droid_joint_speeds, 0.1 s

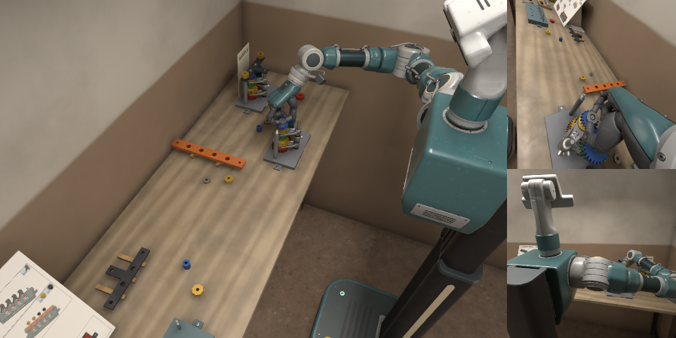R joints 40 67 -41 106 94 -63 -15, 488 -225 126, -14 13 -98, 70 71 0, 8, tips 18 31 107, 18 64 108, 6 45 63, -10 43 56, -22 42 51. Torso joints 750. Base. Camera 205 663 924, 27 -62 -74, -92 -40 0

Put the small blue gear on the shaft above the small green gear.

[-0.04, -0.01, -0.01, -0.02, -0.02, 0.04, -0.03, 1.00, 0.000, 0.000, 0.000, 0.000, 0.000, 0.000, 0.000, 0.000, 0.000, 0.000, 0.000, 0.000, 0.000, 0.000, 0.000, 0.000, 0.000, 0.000, 0.00]
